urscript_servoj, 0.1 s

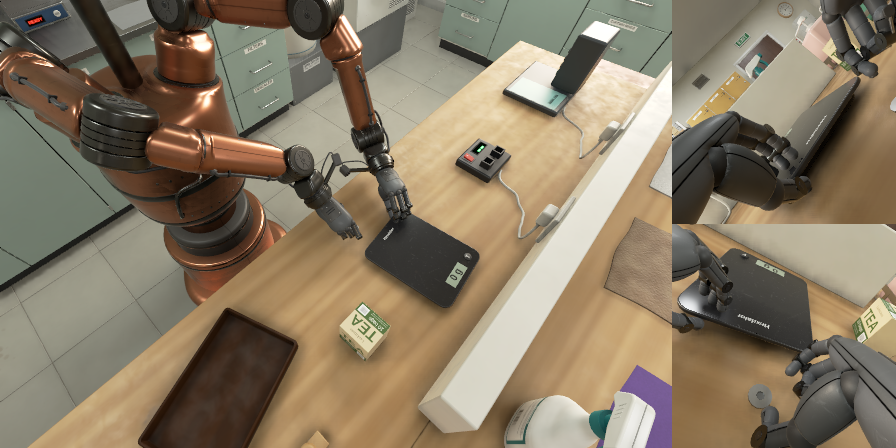R joints -5 86 31 78 52 -45 -48, 577 150 18, 8 37 -93, 97 -24 -1, 23, tips 13 15 90, 14 64 91, 5 37 62, -9 34 56. L joints 21 70 -11 81 -56 -55 13, 634 245 21, 54 -24 -81, -74 33 -59, 18, tips 13 -24 105, 18 -55 105, 3 -55 105, -10 -55 102. Torso joints 237. Camera 857 -185 692, -39 39 -83, 72 69 -1
servoj([-0.0790, 1.4950, 0.5424, 1.3534, 0.9043, -0.7850, -0.8412]) # right
rq_move(182) # right
set_thumb([0.013, 0.015, 0.090]) # right
set_index([0.014, 0.064, 0.091]) # right
set_middle([0.005, 0.037, 0.062]) # right
set_ring([-0.009, 0.034, 0.056]) # right
servoj([0.3681, 1.2285, -0.1968, 1.4218, -0.9699, -0.9569, 0.2186]) # left
rq_move(197) # left
set_thumb([0.013, -0.024, 0.105]) # left
set_index([0.018, -0.055, 0.105]) # left
set_middle([0.003, -0.055, 0.105]) # left
set_ring([-0.010, -0.055, 0.102]) # left
set_torso([0.237])

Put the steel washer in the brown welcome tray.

servoj([-0.0933, 1.5415, 0.5338, 1.3018, 0.8767, -0.7753, -0.8275]) # right
rq_move(181) # right
set_index([0.014, 0.065, 0.091]) # right
set_middle([0.005, 0.037, 0.063]) # right
set_ring([-0.009, 0.034, 0.055]) # right
servoj([0.3685, 1.2312, -0.1963, 1.4183, -0.9688, -0.9573, 0.2182]) # left
rq_move(208) # left
set_thumb([0.013, -0.022, 0.105]) # left
set_index([0.018, -0.050, 0.105]) # left
set_middle([0.003, -0.049, 0.105]) # left
set_ring([-0.010, -0.050, 0.102]) # left
